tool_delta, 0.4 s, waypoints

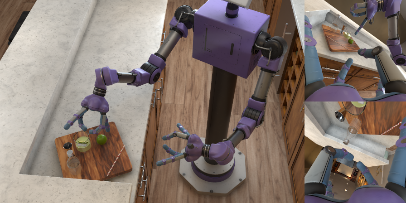R -350 1349 1101, -32 69 -65, 82 -15 -56, 20, tips 0 -20 163, 147 0 157, 0 19 163, -146 0 157. L 13 1435 1095, -94 10 34, -3 -97 22, 29, tips 0 25 179, 146 0 158, 0 -24 179, -146 0 158. Camera 1605, -3 72 69, 100 4 0

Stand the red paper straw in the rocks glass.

R596542568503550485501i500500500m500501500r500500500 L523492569482500489499t500500500i501500499m500500500r499500499
